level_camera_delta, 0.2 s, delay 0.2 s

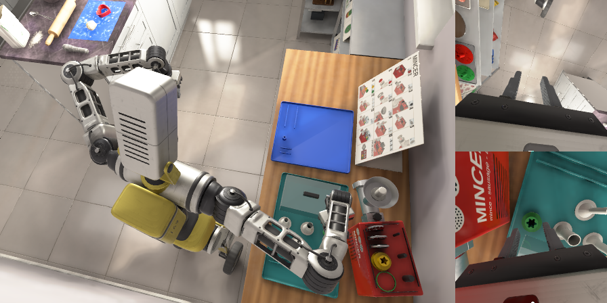R 295 1150 202, 7 97 -24, -96 0 -30, 48. L -308 950 705, 0 100 0, -98 0 17, 40. Base. Camera 2076, -8 90 42, 100 9 0

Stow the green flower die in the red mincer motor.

R501525495 L500500500 B500500500
